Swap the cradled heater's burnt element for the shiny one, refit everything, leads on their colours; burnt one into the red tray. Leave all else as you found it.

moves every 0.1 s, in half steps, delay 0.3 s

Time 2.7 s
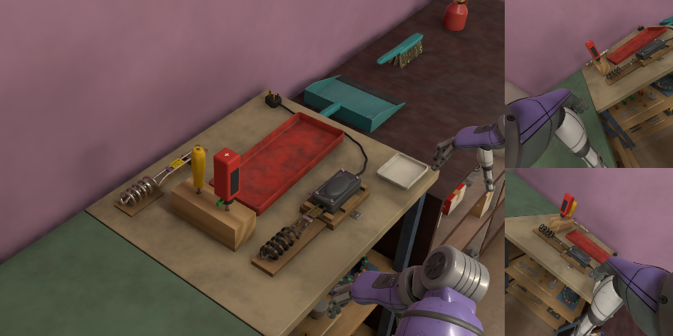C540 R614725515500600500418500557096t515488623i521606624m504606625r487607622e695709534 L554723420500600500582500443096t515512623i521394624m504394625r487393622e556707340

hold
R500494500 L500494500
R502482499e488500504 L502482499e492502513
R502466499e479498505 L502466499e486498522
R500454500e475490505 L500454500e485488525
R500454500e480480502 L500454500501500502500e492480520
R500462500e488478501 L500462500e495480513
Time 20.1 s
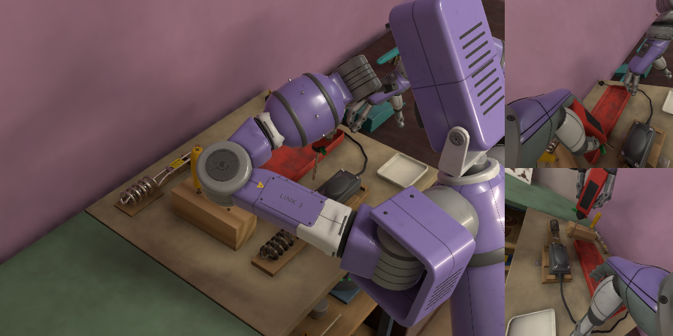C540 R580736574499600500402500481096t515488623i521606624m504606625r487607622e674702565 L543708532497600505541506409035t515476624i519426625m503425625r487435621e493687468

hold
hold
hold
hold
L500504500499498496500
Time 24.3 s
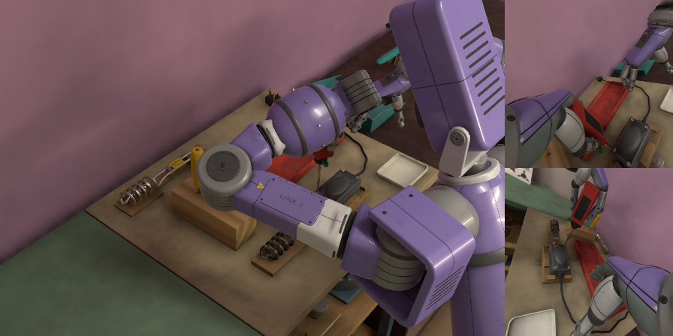C540 R580736574499600500402500481096t515488623i521606624m504606625r487607622e674702565 L543717532500600504543504410035t513476624i519427625m504425625r487434621e492689468

Lm500523492r502506499
L499512498
hold
Lr502504499
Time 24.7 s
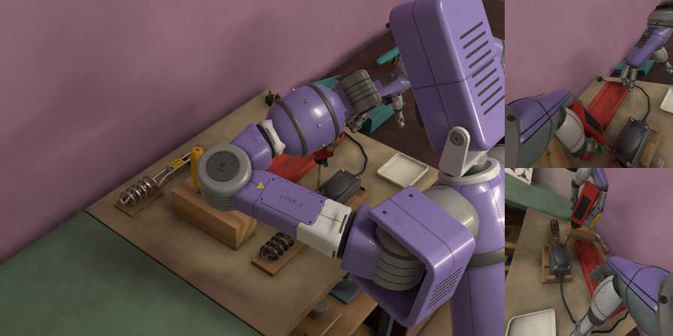C540 R580736574499600500402500481096t515488623i521606624m504606625r487607622e674702565 L544717532500600504543504410035t511476624i519427625m504425625r487433621e492689468

L500512500
hold
hold
hold
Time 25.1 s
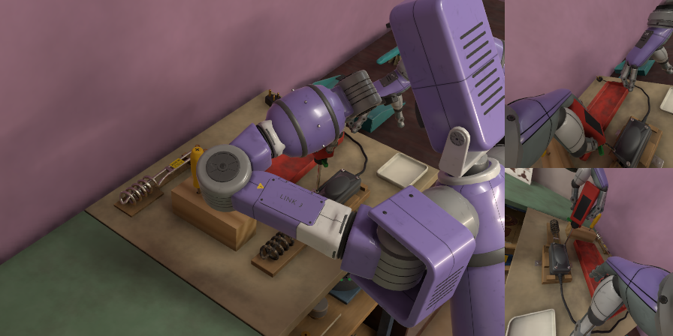C540 R580736574499600500402499481096t515488623i521606624m504606625r487607622e674702565 L543717532500600504543504410035t512476624i519427625m504425625r487433621e492689468

hold
hold
hold
L500506500
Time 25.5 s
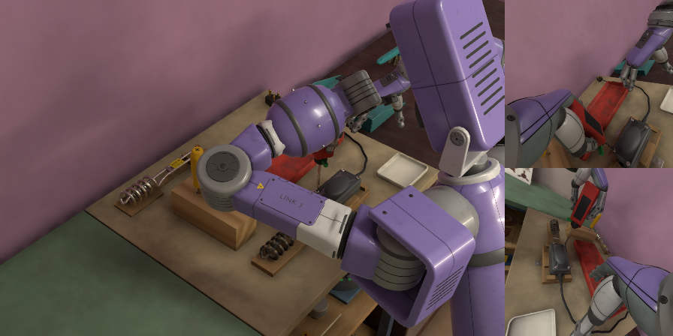C540 R580736574499600500402500481096t515488623i521606624m504606625r487607622e674702565 L544717532500600504543504410035t511476624i519427625m504425625r487433621e492689468

L500500500
L500500500
hold
hold
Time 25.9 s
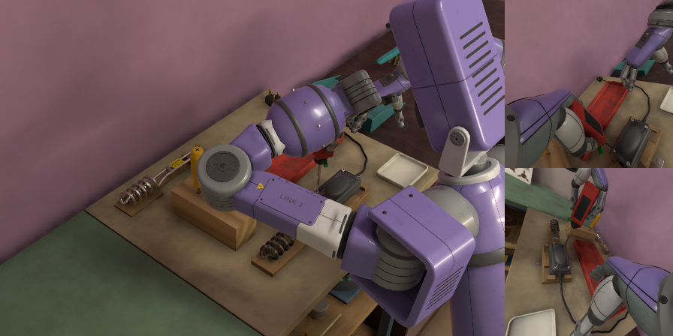C540 R580736574499600500402500481096t515488623i521606624m504606625r487607622e674702565 L544716532500600504543504410035t511476624i519427625m504425626r487433621e492689468

hold
L500496500
L500492500
L500488500
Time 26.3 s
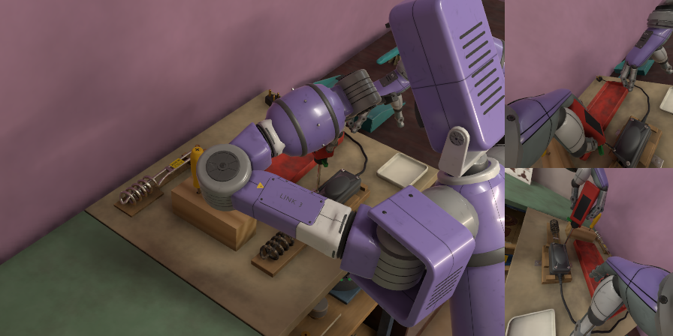C540 R579736574499600500402500481096t515488623i521606624m504606625r487607622e674702565 L544716532500600504543503410035t511476624i519427625m504425626r487433621e492689468

L502486499
L505482497e503480501
L510478490e506468498
L526484477e506462498
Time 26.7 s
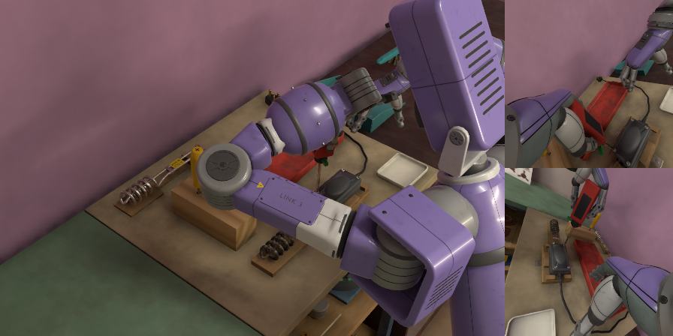C540 R579736574499600500402500481096t515488623i521606624m504606625r487607622e674702565 L543715532500600504543503410035t512476624i519427625m504425626r487433621e493688468

L537498469e511460502
L532508473e508470502
L520512484e506482501
L509510492e501490497
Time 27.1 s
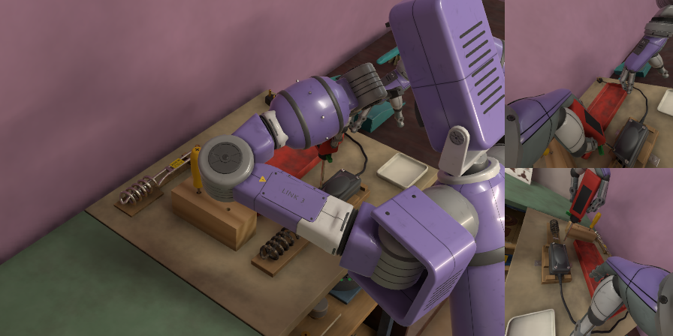C540 R579736574499600500402500481096t515488623i521606624m504606625r487607622e674701565 L546712530500600504543503410035t512476624i519427625m504425626r487433621e493683468

hold
hold
hold
L501500502
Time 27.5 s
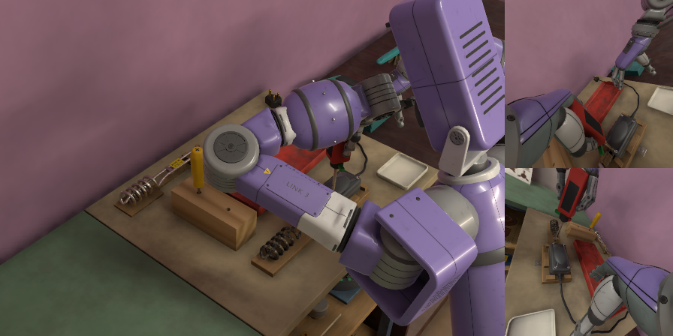C540 R579736574499600500402500481096t515488623i521606624m504606625r487607622e674702565 L551714526500600504543504410035t512476624i519427625m504425626r487433621e495678468

L503506501
L503512501498498501500t507445467
L501518502
L500520500500500500500
L500520500
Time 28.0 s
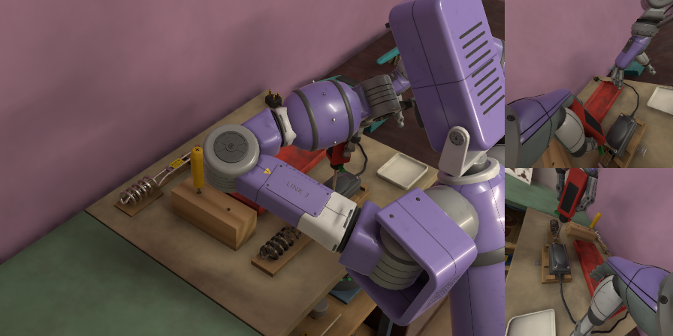C540 R579736574499600500402500481096t515488623i521606624m504606625r487607622e674702565 L552715526500600504543503410035t511476624i519427625m504425626r487433621e495678468

L500520500r502506499
L500518500t513444466r502507498
L499514498
L499512498
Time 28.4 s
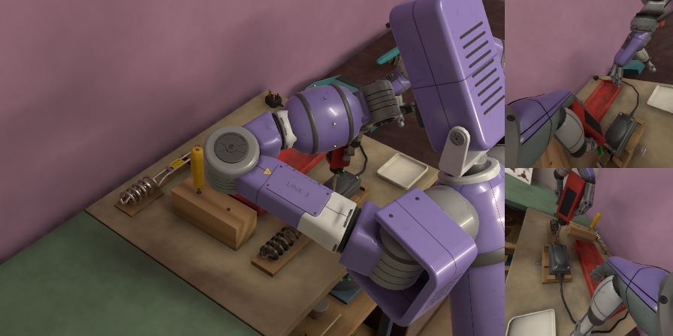C540 R580736574499600500402499481096t515488623i521606624m504606625r487607622e674702565 L552718526500600504544504410035t510476624i519427625m504425626r486433621e495680469

L499510498
hold
Lt510444466r502505499
hold
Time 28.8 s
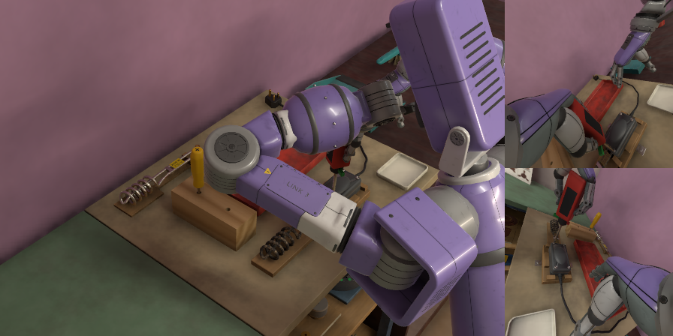C540 R580736574499600500402500481096t515488623i521606624m504606625r487607622e674702565 L552717526500600504544504410035t512477624i519427625m503425626r486434620e495680469

L500510500
Lr501503500
hold
hold
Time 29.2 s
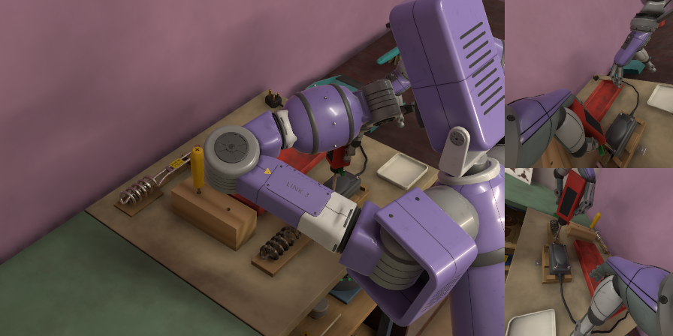C540 R580736574499600500402500481096t515488623i521606624m504606625r487607622e674702565 L552717526500600504544504410035t513477624i519427625m503425625r486434620e495680469

Lt509444466r501500500
L500510500
hold
Lr502503499
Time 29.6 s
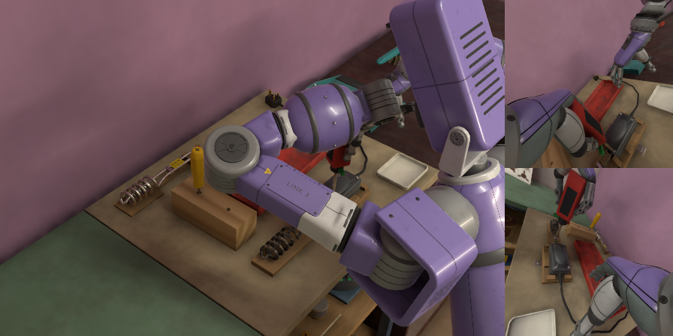C540 R580736574499600500402500481096t515488623i521606624m504606625r487607622e674702565 L552717526500600504544504410035t513477624i518427625m503425625r486434621e495680469

hold
Lr502505499
hold
L499510498
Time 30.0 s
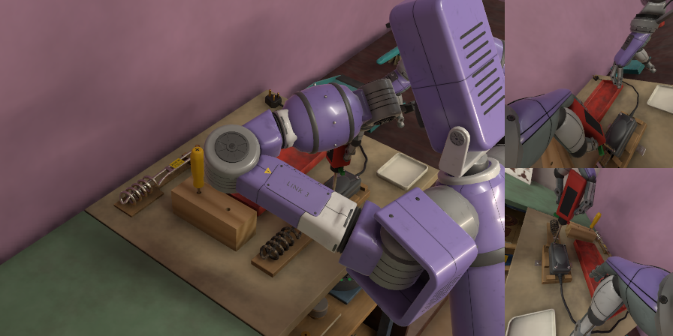C540 R580736574499600500402500481096t515488623i521606624m504606625r487607622e674702565 L552717526500600504544503410035t512476624i518427625m503425625r486433621e495679469

hold
Lt509444466r502503499
hold
hold
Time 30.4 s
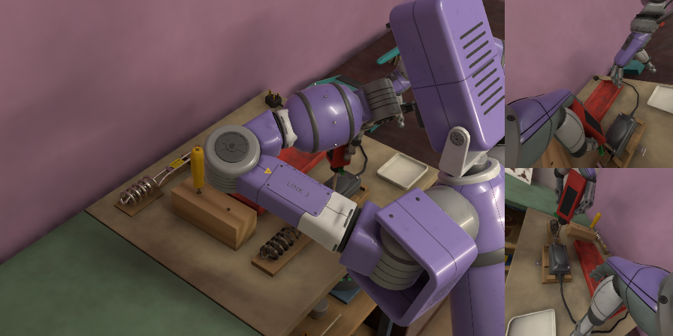C540 R580736574499600500402500481096t515488623i521606624m504606625r487607622e674702565 L552717526500600504544503410035t512477624i518427625m503425625r486434621e495679469

Lt508444467r502505499
hold
hold
hold
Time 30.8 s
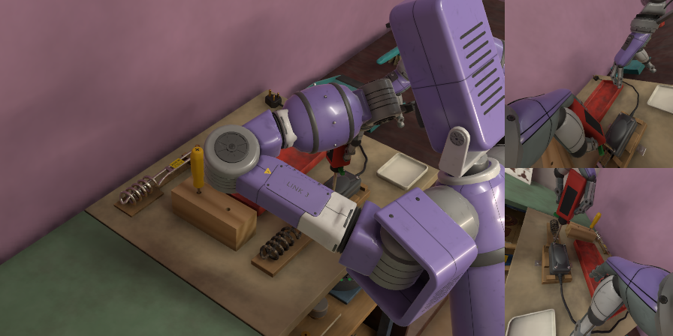C540 R580736574499600500402500481096t515488623i521606624m504606625r487607622e674702565 L552717526500600504544504410035t512476624i518427625m503425625r486433621e495679469

L500510500
hold
hold
hold
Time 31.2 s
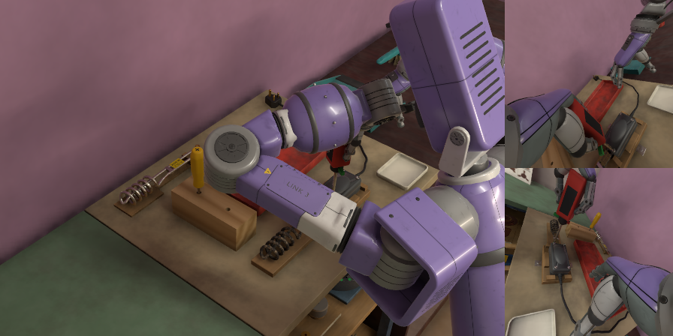C540 R580736574499600500402500481096t515488623i521606624m504606625r487607622e674702565 L552717526500600504544504410035t511477624i518427625m503425625r486433621e495679469

hold
hold
hold
L500512500
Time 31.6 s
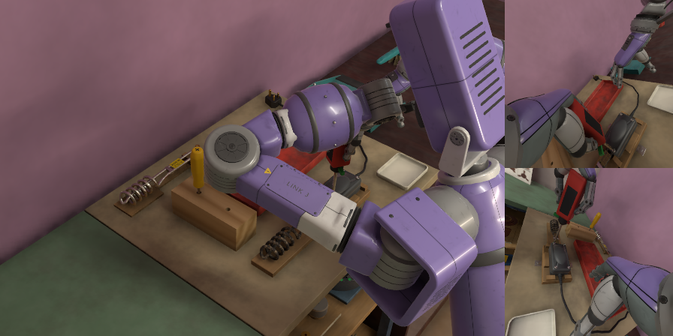C540 R580736574499600500402500481096t515488623i521606624m504606625r487607622e674702565 L552717526500600504544504410035t511477624i518427625m503425625r486433621e495679469

hold
hold
hold
hold
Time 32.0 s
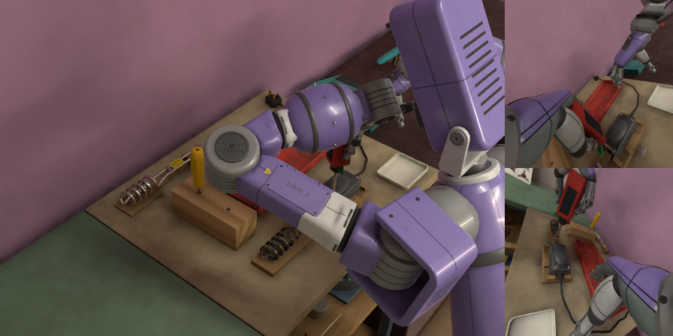C540 R580736574499600500402500481096t515488623i521606624m504606625r487607622e674702565 L552717526500600504544504410035t511477624i518427625m503425625r486433621e495679469

hold
L499510498
L499506498
L499500498
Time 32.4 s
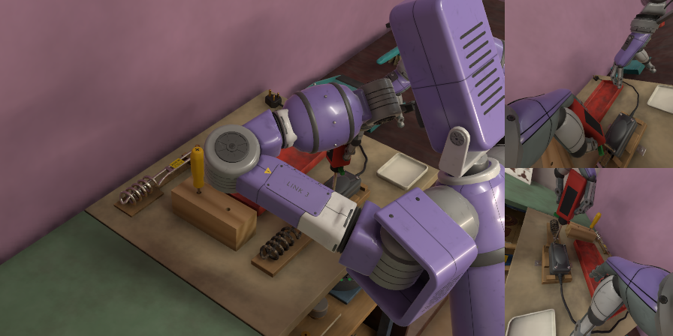C540 R580736574499600500402500481096t515488623i521606624m504606625r487607622e674702565 L552717526500600504544504410035t511477624i518427625m503425625r486433621e495679469

hold
Lt507444467r502504499
hold
hold
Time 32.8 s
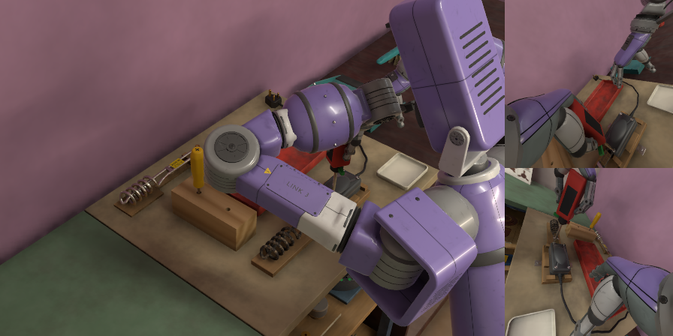C540 R579736574500600500402500481096t515488623i521606624m504606625r487607622e674702565 L552717526500600503544503410035t511476624i518427625m503425626r486433621e495679469

hold
L500496500
L500492500
L500488500
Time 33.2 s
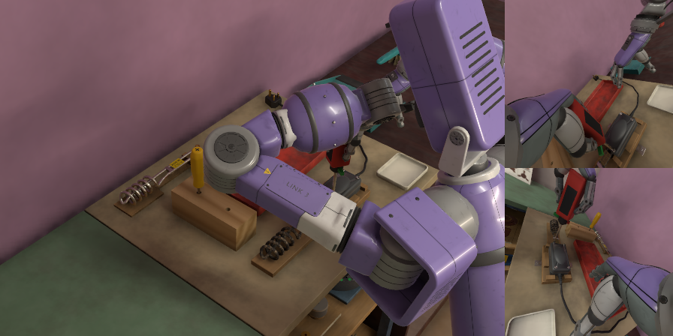C540 R579736574499600500402500481096t515488623i521606624m504606625r487607622e674702565 L552717526500600504544503410035t510476624i518427625m503425626r486433621e495679469

L501486502
L508480509
L518476519
L536484541
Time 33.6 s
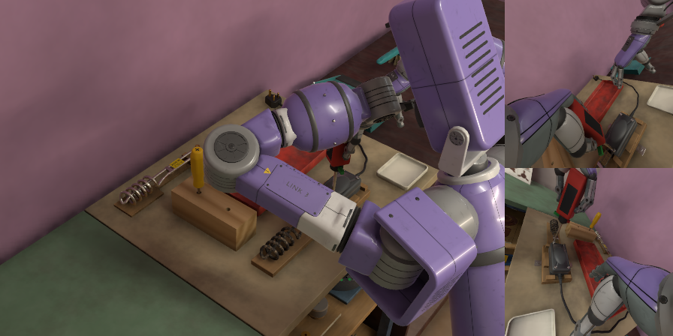C540 R579736574499600500402500481096t515488623i521606624m504606625r487607622e674702565 L552716526500600503544503410035t510476624i518427625m503425626r486433621e495679469

L552494561
L560500570
L557502568e557476555
L542508551e544468533
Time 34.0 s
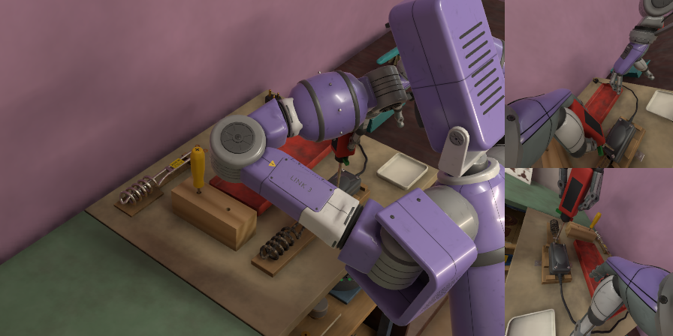C540 R579736574500600500402500481096t515488623i521606624m504606625r487607622e674702565 L556712531500600503544503410035t510476624i518427625m503425626r486433621e499676474

L526512531e528484520
L513508515e512498511
Le502502503
hold
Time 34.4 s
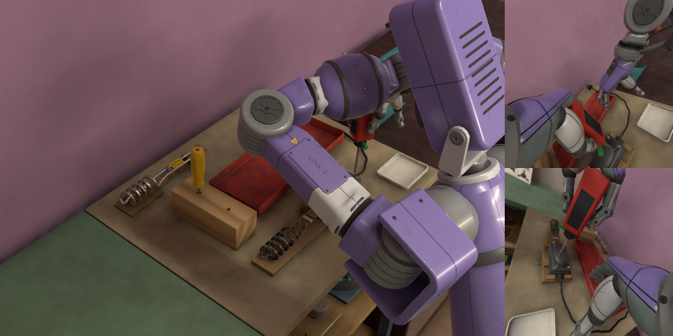C540 R580736574500600500402500481096t515488623i521606624m504606625r487607622e674702565 L567713544500600503544502410035t510476624i518427625m503425626r486433621e510672487

Lr502506499
hold
L500504500
L500512500502500499500t509445467r502503499
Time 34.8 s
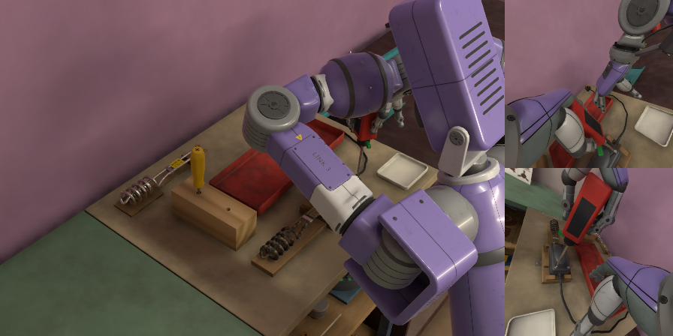C540 R579736574500600500402500481096t515488623i521606624m504606625r487607622e674702565 L568714547500600503544503410035t510476624i518427625m503425626r486433621e512672488

L499518498
L499522498
L502522499r502506498
L502524499r502508498
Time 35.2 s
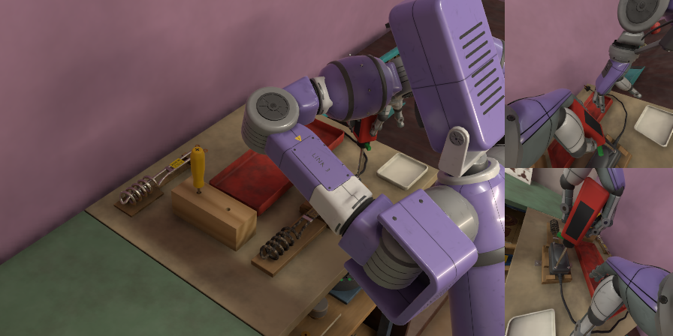C540 R579736574499600500402500481096t515488623i521606624m504606625r487607622e674702565 L568716547501600504544503410035t510476624i518427625m503425626r486433621e511673488

L500520500t513444466r502507498
L500514500
hold
L500512500
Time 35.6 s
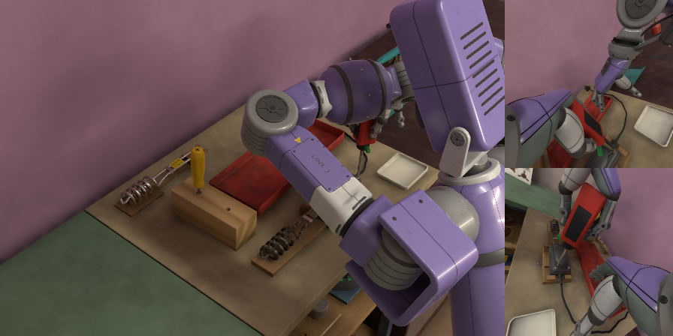C540 R580736573499600500402499481096t515488623i521606624m504606625r487607622e674702565 L569717546500600505544505410035t509476623i518428625m503425626r486433621e511674489

hold
L500510500
hold
hold
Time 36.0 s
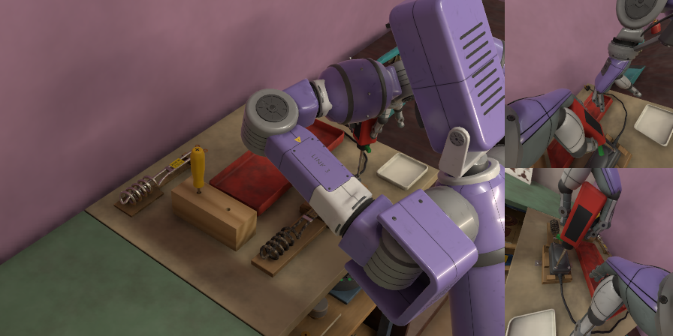C540 R580736574499600500402500481096t515488623i521606624m504606625r487607622e674702565 L568717546500600504544504410035t512477624i518427625m503425625r486434620e511674489

hold
hold
hold
hold
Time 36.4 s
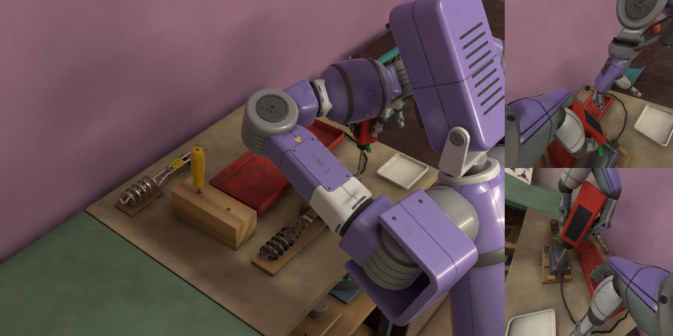C540 R580736574499600500402500481096t515488623i521606624m504606625r487607622e674702565 L568717546500600504544504410035t512477624i518427625m503425625r486434620e511674489

L500512500
hold
L500510500
hold
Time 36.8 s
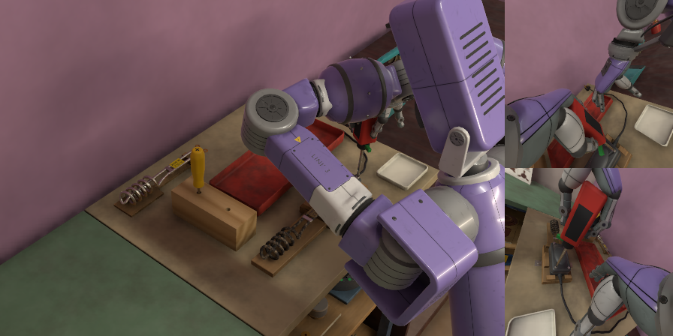C540 R580736574499600500402500481096t515488623i521606624m504606625r487607622e674702565 L568717546500600504544504410035t512477624i518427625m503425625r486434620e511674489

Lt509444466r502505499
L500512500
hold
L500512500r502504500
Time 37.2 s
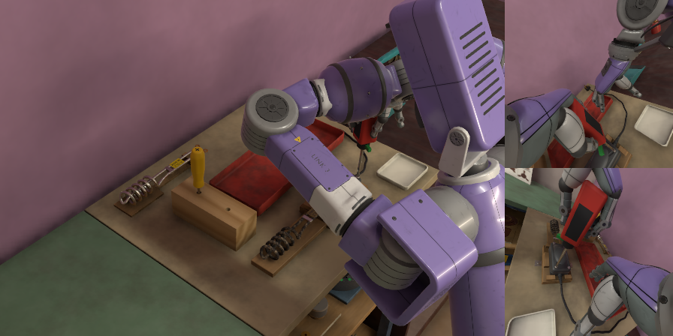C540 R580736574499600500402500481096t515488623i521606624m504606625r487607622e674702565 L568717546500600504544504410035t512477624i518427625m503425625r486434620e511674488

hold
L500512500r502503500
Lr501499500
hold
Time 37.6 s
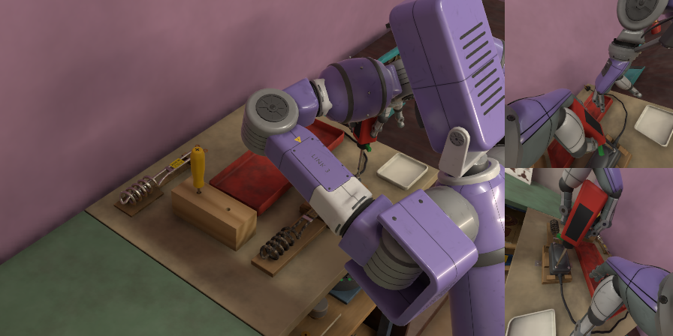C540 R580736574499600500402500481096t515488623i521606624m504606625r487607622e674702565 L568717546500600504544504410035t512477624i518427625m503425625r486434621e511674488

Lt509444467r501500500
Lr502506499
hold
hold
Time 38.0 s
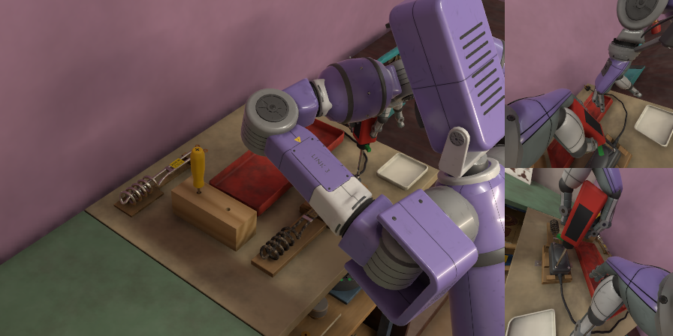C540 R580736574499600500402500481096t515488623i521606624m504606625r487607622e674702565 L568717546500600504544504410035t511476624i518427625m503425625r486433621e511674488

Lr502502500
hold
hold
hold
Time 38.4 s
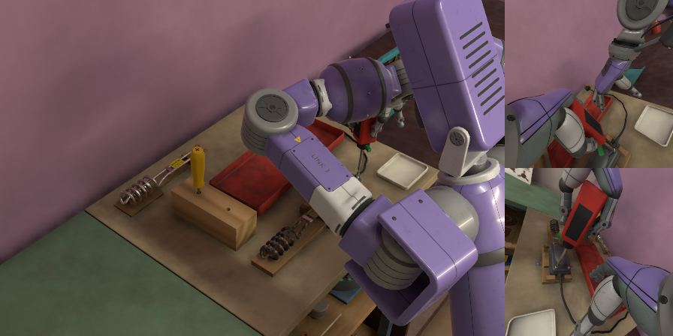C540 R580736574499600500402500481096t515488623i521606624m504606625r487607622e674702565 L568717546500600505544504410035t511477624i518427625m503425625r486434621e511674488

hold
hold
L500512500
hold
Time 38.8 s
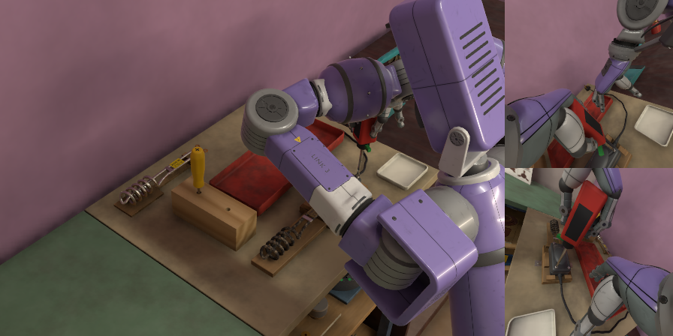C540 R580736574499600500402500481096t515488623i521606624m504606625r487607622e674702565 L568717546500600504544504410035t511477624i518427625m503425625r486433621e511674488

hold
hold
hold
hold
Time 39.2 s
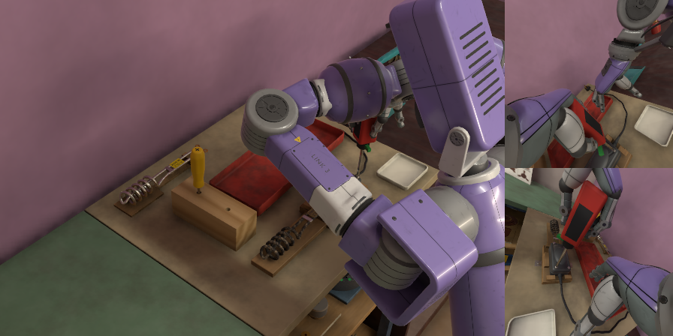C540 R580736574499600500402500481096t515488623i521606624m504606625r487607622e674702565 L568717546500600505544504410035t511477624i518427625m503425625r486433621e511674488

hold
L500506500
L500500500
hold
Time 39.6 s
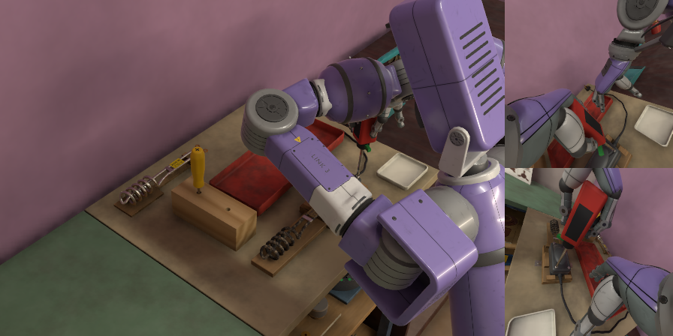C540 R580736574499600500402500481096t515488623i521606624m504606625r487607622e674702565 L568717546500600505544504410035t511477624i518427625m503425625r486433621e511674488

hold
L502500499
Lt508444467
hold
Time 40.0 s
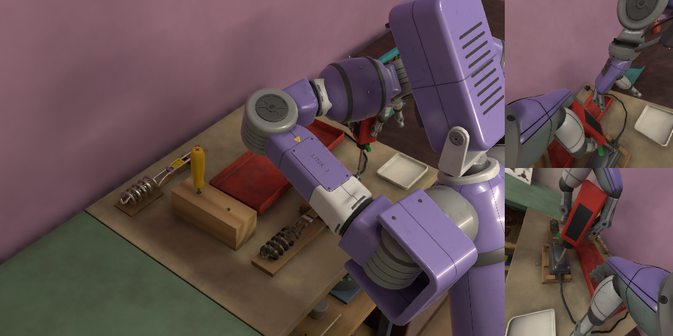C540 R579736574500600500402500481096t515488623i521606624m504606625r487607622e674702565 L568717546500600504544503410035t511477624i518427625m503425626r486433621e511674488

L500496500
L500492500
L500488500
L498486501
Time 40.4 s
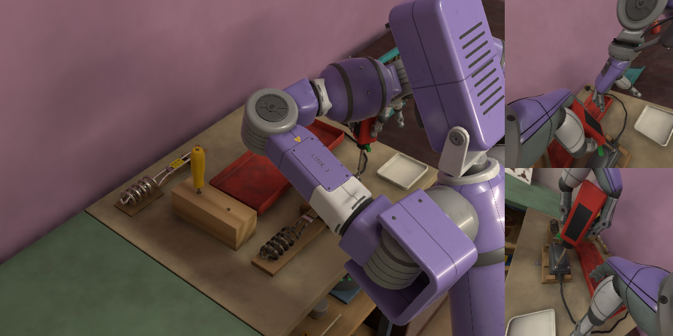C540 R579736574499600500402500481096t515488623i521606624m504606625r487607622e674702565 L568717546500600504544504410035t511476624i518427625m503425626r486433621e511674488

L495480503
L488478511
L474486523
L463498531
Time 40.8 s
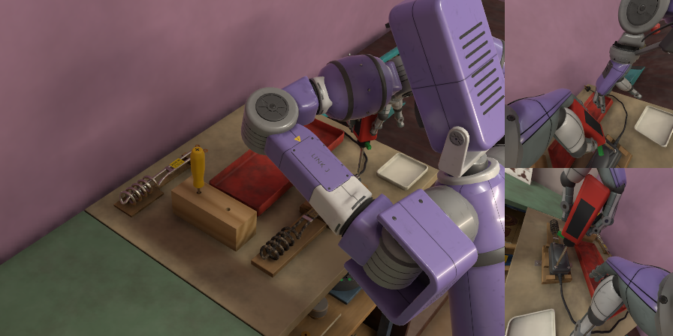C540 R579736574499600500402500481096t515488623i521606624m504606625r487607622e674702565 L568714546501600504543503410035t511476624i518427625m503425626r486433621e511673488

L468510527
L480514516
L490508507
L498502501
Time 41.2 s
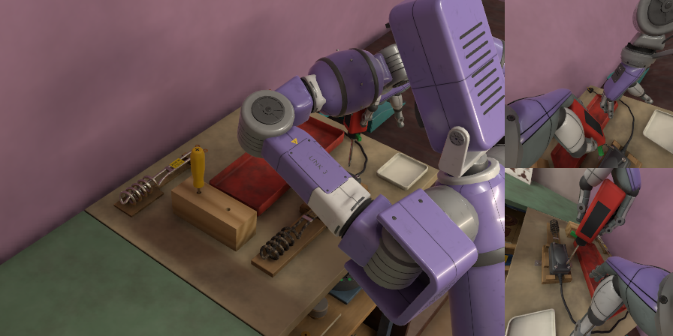C540 R579736574499600500402500481096t515488623i521606624m504606625r487607622e674702565 L562713551501600504544503410035t511476624i518427625m503425626r486433621e509674487

hold
hold
hold
L498504501498502501500
L499510503
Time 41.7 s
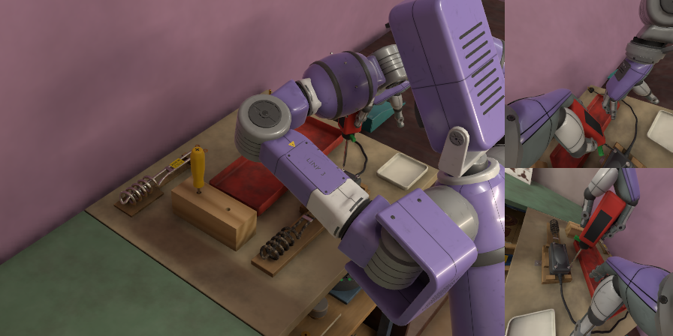C540 R579736574499600500402500481096t515488623i521606624m504606625r487607622e674702565 L561715553501600504544503410035t511476624i518427625m503425626r486433621e508676486

L499516503
L500520500
L501522497
L499524498
L498520501t513444466r502504499
